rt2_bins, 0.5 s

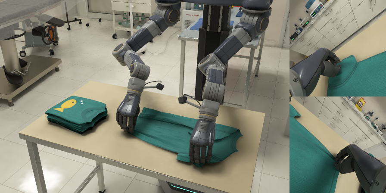R 635 -153 19, 4 0 -100, 100 0 4, 0, tips 16 42 122, 21 57 125, 4 57 125, -13 52 122, -28 55 109. L 717 136 25, 4 0 -100, -100 0 -4, 0, tips 16 -45 121, 21 -59 125, 4 -55 124, -12 -54 122, -27 -56 109. Base. Camera 1581 334 729, -81 -36 -47, -41 91 -1

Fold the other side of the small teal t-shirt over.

0 129 128 141 127 111 128 255 128 128 128 128 128 128 128 128 128 128 128 128 128 128 128 115 128 158 129 111 128 255 128 128 128 128 128 128 128 128 128 128 128 128 128 128 128 128 128 128
